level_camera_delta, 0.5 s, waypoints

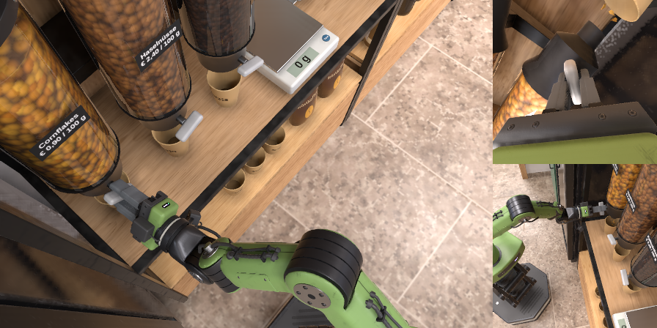R -257 802 245, -81 5 59, -35 76 -54, 21. Camera 1942, -1 94 35, 100 1 0

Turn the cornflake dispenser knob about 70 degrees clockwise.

R500499500432505545479
